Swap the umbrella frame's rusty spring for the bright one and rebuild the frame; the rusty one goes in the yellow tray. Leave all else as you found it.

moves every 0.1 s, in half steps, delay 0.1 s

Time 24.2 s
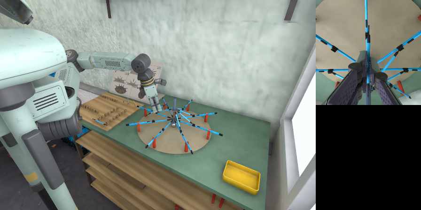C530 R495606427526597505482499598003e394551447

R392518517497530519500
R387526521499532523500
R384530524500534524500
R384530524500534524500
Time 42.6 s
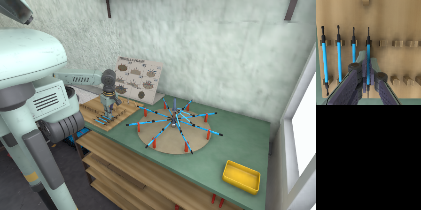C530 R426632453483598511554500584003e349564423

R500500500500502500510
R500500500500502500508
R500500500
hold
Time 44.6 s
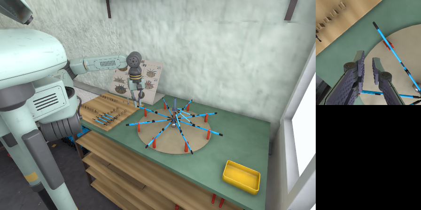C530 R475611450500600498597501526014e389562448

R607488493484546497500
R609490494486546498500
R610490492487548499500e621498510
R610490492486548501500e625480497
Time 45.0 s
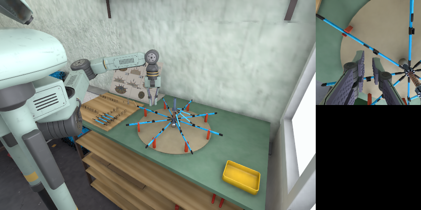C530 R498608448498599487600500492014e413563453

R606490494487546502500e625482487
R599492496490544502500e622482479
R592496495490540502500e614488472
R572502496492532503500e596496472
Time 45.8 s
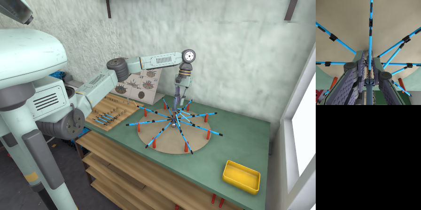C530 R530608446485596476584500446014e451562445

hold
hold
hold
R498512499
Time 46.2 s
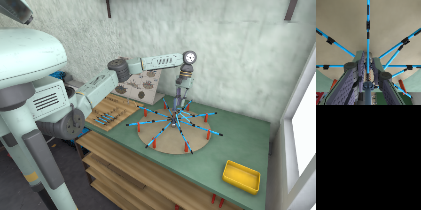C530 R530609446485596477584500446014e451562445

R498524496
R497532495
R498528496
R497520497
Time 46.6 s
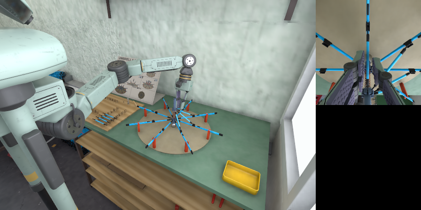C530 R530614445485596477584500446014e450564446

R498514499500498500486
hold
hold
hold
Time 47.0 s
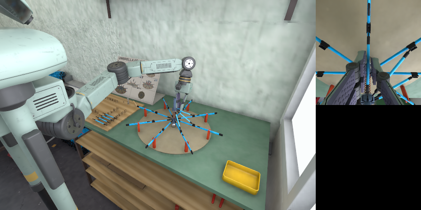C530 R529616445485596477585500447004e449565447

hold
hold
R500498500
R500488500
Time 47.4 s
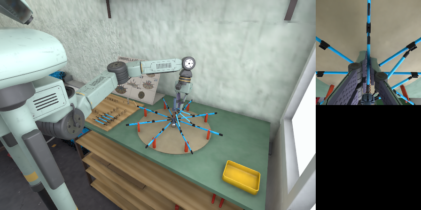C530 R529616445485596477585500447003e449565447

R502476501
R509462514
R515454526
R509460532500496500500
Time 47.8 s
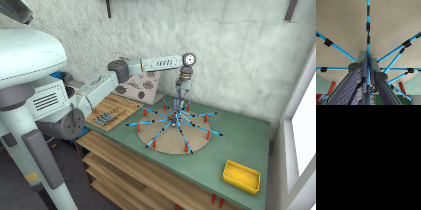C530 R531609448486596477585500447003e452562445

R495472530504490498500
R468488525505480497500
R440498517510470495500
R414508510510462495500
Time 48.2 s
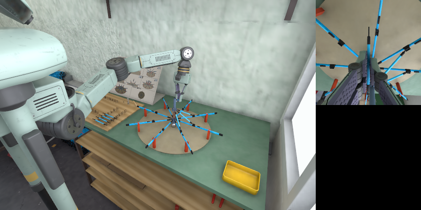C530 R526606453490597479591500458003e444560447

R398512507512456495500
R391514506513454498500
R390514505513452498500
R387516505513452501500e368476491
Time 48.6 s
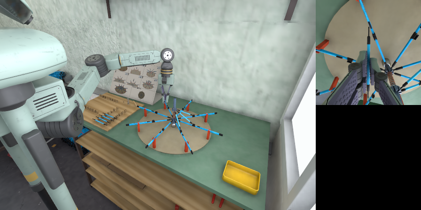C530 R507608454498599486599500485003e422558451

R388516506513452501500e377474480
R388516506513452503500e385474471
R388516506513452503500
R386516507513452503500e395496465
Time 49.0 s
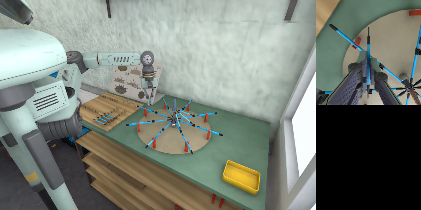C530 R481612455501600498597500523003e391552446

R387516505513452506500e400512466
R387516505512452508500e409508461
R388516506512452508500
R388516506512452510500
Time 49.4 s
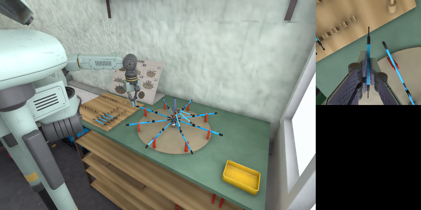C530 R458615457497600507584499555003e371552437

R388518506511452512500
R395522504509456511500e439506455
R410528503508462509500e445532468
R428536504506470508500e462532477
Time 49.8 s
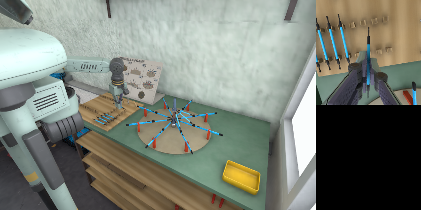C530 R436620457487599511563499578003e357553427

R451540502505478507500
R473536500502488504500
R492526501
R499514502
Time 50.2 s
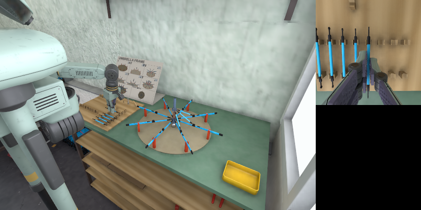C530 R429627458483598511554500584003e354557425

hold
hold
hold
R500508500
R499518502
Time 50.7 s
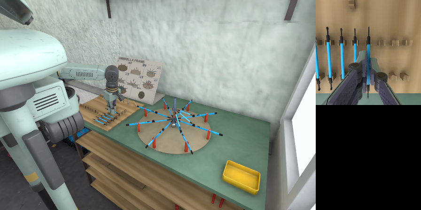C530 R429628458483598511554500584003e354557425

R499522502
R500518500
R498514499
R500510500
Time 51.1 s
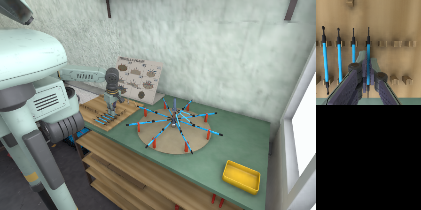C530 R429632458483598511554500584003e354559426

hold
R500502500500500500510
R500500500500500500508
hold
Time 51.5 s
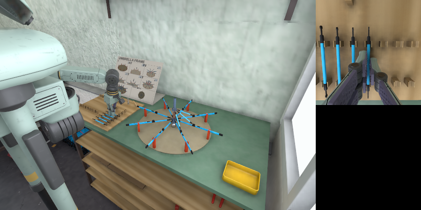C530 R429633458483598512554500584005e354559426

hold
R500498500
R500488500
R501476498
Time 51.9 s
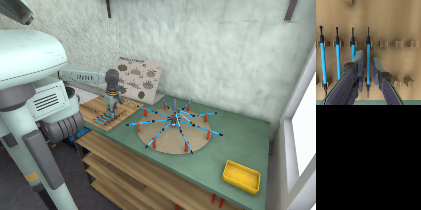C530 R429633458483598511554500584014e354559426

R511458499500498500500
R525446498499494502500
R557444499500488503500
R586450495502482501500
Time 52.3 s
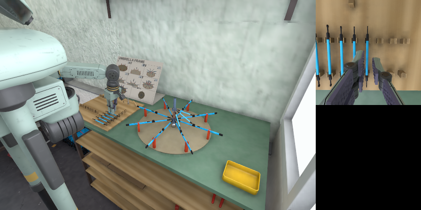C530 R433623458482598511552500586014e359553429

R609460494502478501500
R622464494502476501500
R626470495500476503500
R624472494500476503500
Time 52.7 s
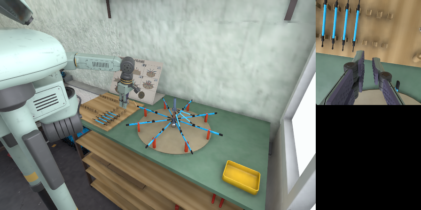C530 R456615457479597509538500593014e382547441

R626474493502476501500
R626474493502476501500
R626474493500476500500
R628472492500474500500
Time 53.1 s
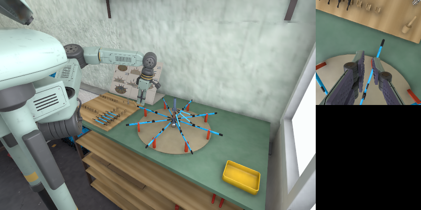C530 R478610455476597505523500597014e403545446

R624472491502474501500
R623474490502476501500
R623474490502476501500
R625474484502476501500
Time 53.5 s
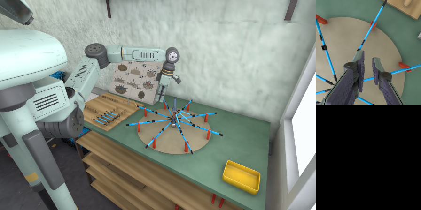C530 R504604454474597501505501600014e430545445

R618476478502476501500
R611476470503478500500
R585482457503482500500
R560490446503486500500
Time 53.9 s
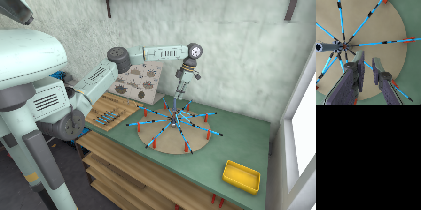C530 R532598448473596496486500599014e461548435

R532508445500490500500
R515526449
R505546464
R501556480
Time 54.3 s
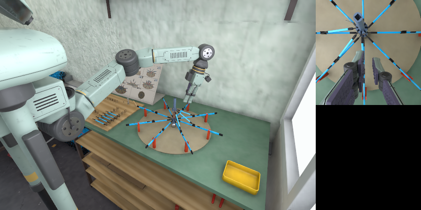C530 R538600438473596494480500598014e465549433

R500548494500498500500
R498532499
R498514499
hold
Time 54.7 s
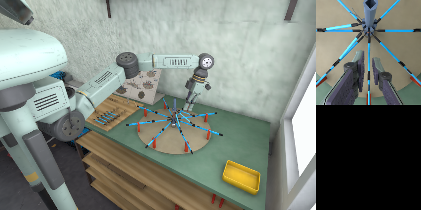C530 R538609435472596494479500598014e464552434

hold
hold
R497512500
R496524502
R493532502
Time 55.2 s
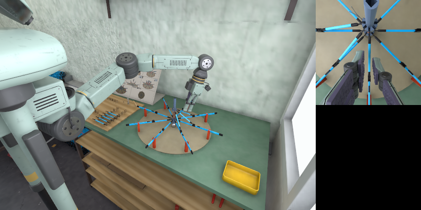C530 R538610435473596494479500598014e464553435

R494528500
R496520499
R498512499500500500486
hold
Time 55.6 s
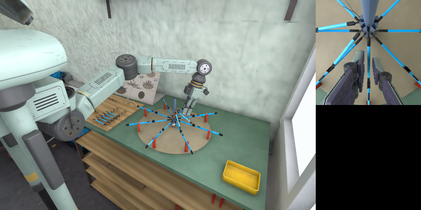C530 R536616435473596494479500598014e463555437

R500502500
hold
hold
hold
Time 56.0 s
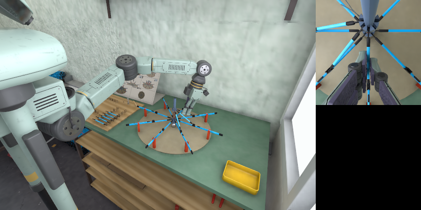C530 R536616435473596494479500598003e463556437

R500498500
R500488500
R503476500
R516462503
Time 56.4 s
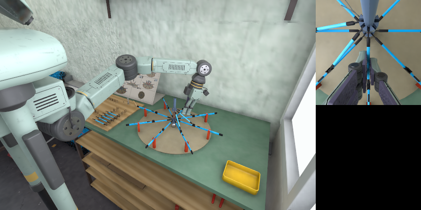C530 R536615435472596494479500598003e463555436

R527452508
R528456516501502498500
R514470523501506496500
R483486535502510494500
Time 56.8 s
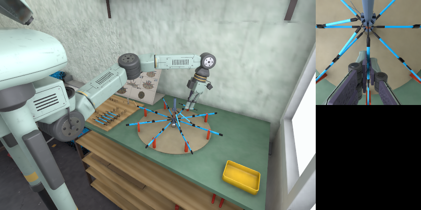C530 R541607437473596494480500598003e467553433

R448498548502514491500
R419506554502518489500
R397508554499522486500
R383508546499524486500
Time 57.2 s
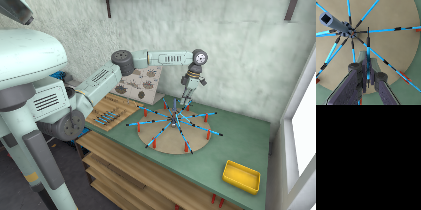C530 R529606447480598499491499600003e448549442

R378510537499524486500
R376510527499524486500
R374510520496524486500e343526522
R372510519496526486500e344542512
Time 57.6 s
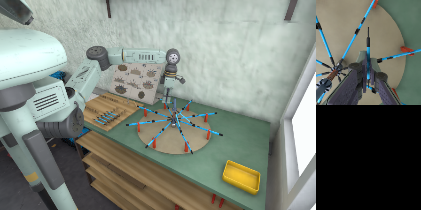C530 R504608454491600502509499600003e416549448

R369512519496526486500e343544498
R371512518496524486500
R374510517495524488500
R372512519493526486500e360530450
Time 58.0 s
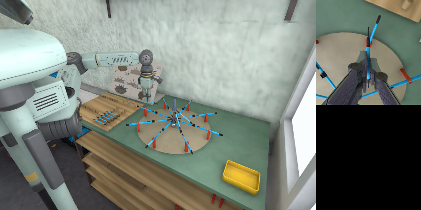C530 R478610457502600501526499596003e383557445

R372512519492526488500
R375514516492524488500
R373518515492524488500
R383530515494522489500
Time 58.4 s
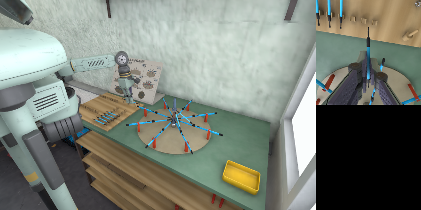C530 R455613461510599496541499591003e363563436

R398544514494520492500
R431554509494514495500
R458558506497508497500
R480548504
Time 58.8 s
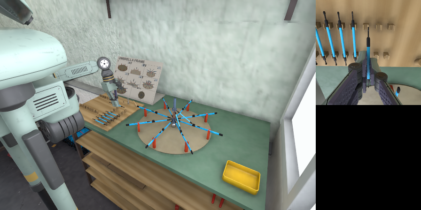C530 R434622463517598489554500584003e346577423

R493530502
R500514500500500500500
hold
hold
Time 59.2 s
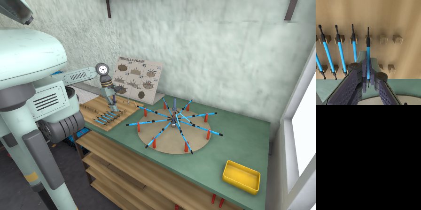C530 R432628463517598489555500584003e346580422

hold
R500508500
R503518500
R503522500
R501518498
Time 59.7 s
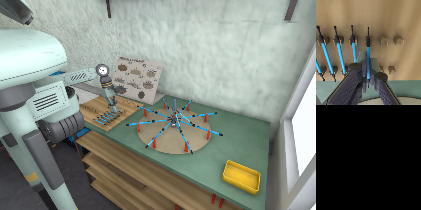C530 R432630463517598489555500584003e346581422

R500514500
R500510500
hold
R500502500500500500510
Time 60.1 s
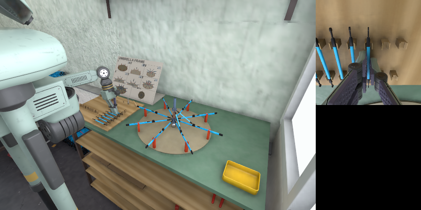C530 R432633463517598489555500584003e346582422

R500500500500500500508
hold
hold
R500498500
